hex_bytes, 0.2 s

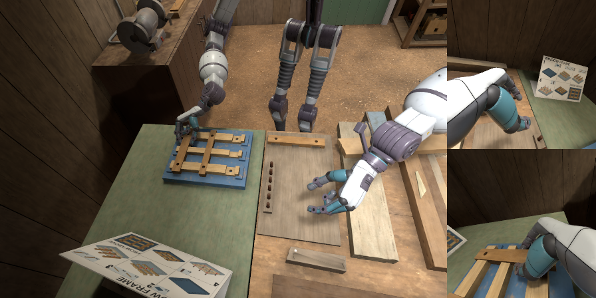R -288 835 696, -14 65 -74, -98 2 20, 18, tips 21 31 153, 23 83 155, 9 55 79. L 171 670 307, -72 67 15, 19 -2 98, 28, tips 22 -24 153, 22 -92 155, 9 -55 93. Camera 892, -11 79 60, 99 13 0

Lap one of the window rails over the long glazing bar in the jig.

7F57FB80E800800800FA28008008008008008008008008007FF8007FF800800800C2A800800800800800800800800800
